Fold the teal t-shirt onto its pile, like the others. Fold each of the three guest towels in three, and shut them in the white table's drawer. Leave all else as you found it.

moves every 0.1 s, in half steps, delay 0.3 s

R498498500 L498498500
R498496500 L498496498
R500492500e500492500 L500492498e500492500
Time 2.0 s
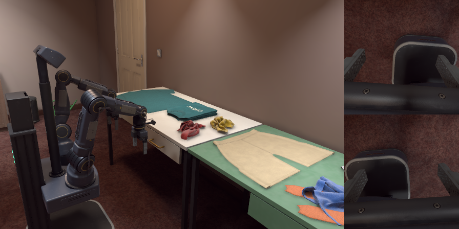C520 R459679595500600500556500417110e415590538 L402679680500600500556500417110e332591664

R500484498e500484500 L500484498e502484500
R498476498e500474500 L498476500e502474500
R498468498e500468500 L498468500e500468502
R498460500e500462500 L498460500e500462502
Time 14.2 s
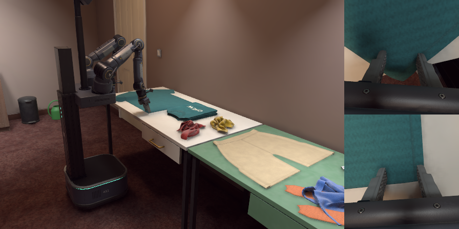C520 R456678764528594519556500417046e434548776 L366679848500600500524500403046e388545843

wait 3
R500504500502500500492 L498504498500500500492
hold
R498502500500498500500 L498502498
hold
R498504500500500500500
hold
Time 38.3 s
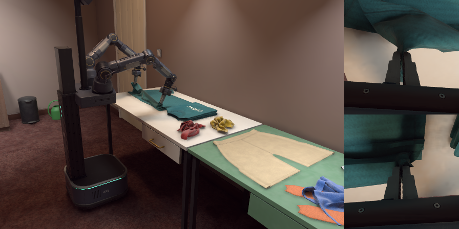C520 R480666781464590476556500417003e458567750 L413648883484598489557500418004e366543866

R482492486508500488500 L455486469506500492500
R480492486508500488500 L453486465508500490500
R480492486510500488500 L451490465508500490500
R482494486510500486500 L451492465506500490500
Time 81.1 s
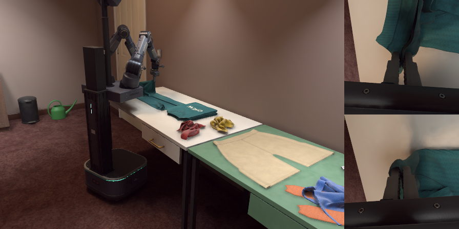C520 R459646906493593535553534422005e445535834 L414646875480594528553534422007e401525824

R504498494502500502500 B488466500
B485458500
B482451500
L500498498 B481446500
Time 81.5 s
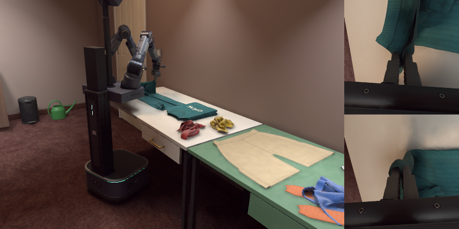C520 R464646900493593535553533422005e449535829 L418646868480594528553534422007e404525819

L500498498 B479442500
B478438500
B478438500
B478437500
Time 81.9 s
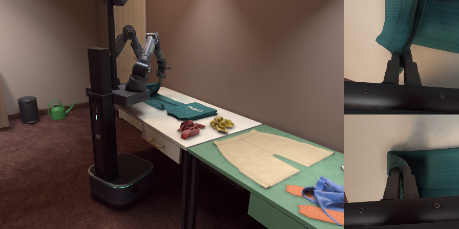C520 R477646880492593536552534422005e462535810 L432646849480594528553534422007e417525801

B479442500
B480445500
B482450500
B485459500
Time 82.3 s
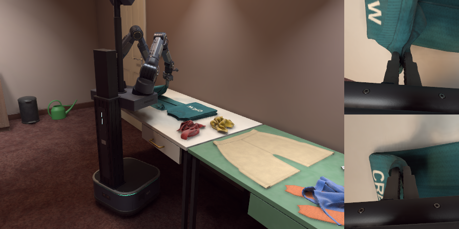C520 R496646854492593536552534422005e482535781 L451646822480594528553534422007e437525771

B488466500
B492477500
B495486500
hold
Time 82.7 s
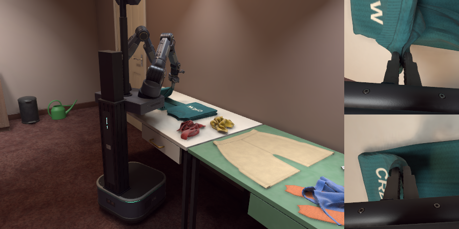C520 R508646837492593536552535422005e494535765 L462646805480594528553535422007e449525755

hold
hold
hold
hold
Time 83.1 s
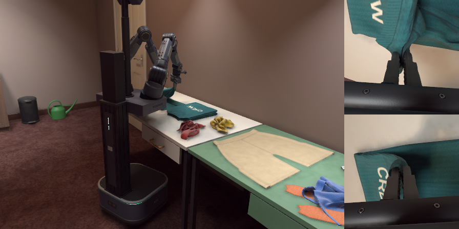C520 R510646834492593536552534422005e496535762 L464646803480594528553534422007e451525752

hold
hold
hold
hold
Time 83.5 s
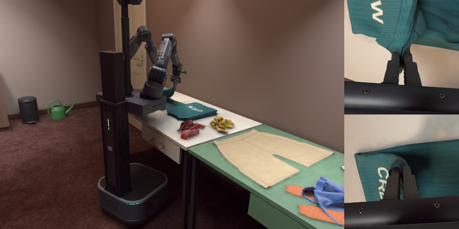C520 R509646834492593536552534422005e496535762 L464646803480594528553534422007e451525752

hold
R504506494502500502500 L504506494504500502500
R510514488506500506500 L508514488506500504500
R514518484508498508500 L512518484508500506500
R514518484508498508500 L512520484510500506500
R512522482508498508500 L512522484510500506500
R512524482508498508500 L510524484510500506500
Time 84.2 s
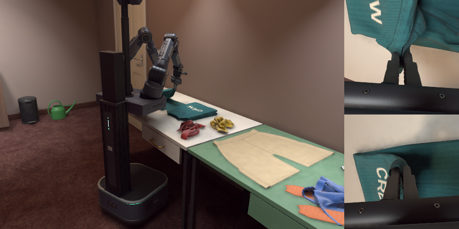C520 R511648833490592538552538423005e500535761 L465648801478593531552538423007e453527749

R512526482510498510500 L510526482510500506500
R512526482510500510500 L512528480510502506500
R512528482510500508500 L512528482510500506500
R510530482510500506500 L510530484510500508500
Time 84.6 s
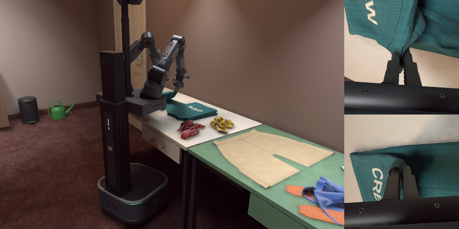C520 R514654829482588544550547427005e517540756 L468654797473588539550547427007e460537738

R510530482512500506500 L510530482510500508500
R508528484510500508500 L508530482510500506500
R508530484510500508500 L508530484508500506500
R508528486508500506500 L508530486508500506500
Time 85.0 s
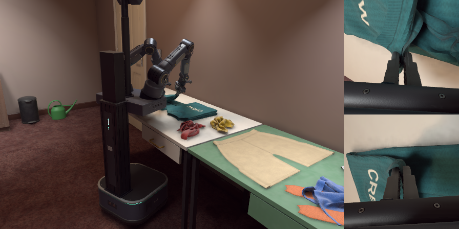C520 R517661825478583551547555431004e533548749 L471661794469583546547555431007e464548729

R508526488506500504500 L508526488506500504500
R506526488506500504500 L506526488506500504500
R504524488506500504500 L504524490
R504520490506500502500 L502520490504500502500
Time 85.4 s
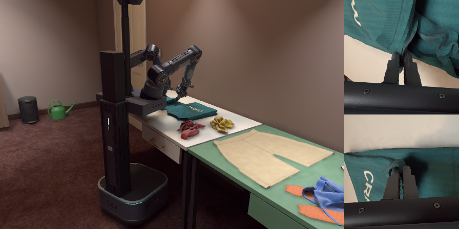C520 R519667822474579556545561434004e543557744 L473667791466579550544561434007e466556725

R502510496 L500512494
R498502498
hold
hold
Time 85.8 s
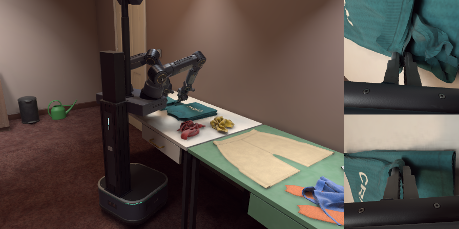C520 R520672820473576559543564437004e550566738 L474672789464577553543564437007e468563721

hold
hold
L498498500
hold
L498498502
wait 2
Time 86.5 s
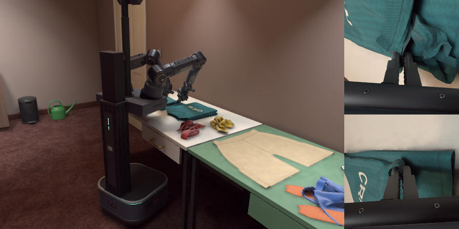C520 R520672820473576559543564437004e550567738 L474672789464577553543564437007e468563721

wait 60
R502500496 L502500492e502496506
R506502490 L504500484e500494506
R508502488 L506500482500502500500e498498498
R508500488 L506500484e498502494
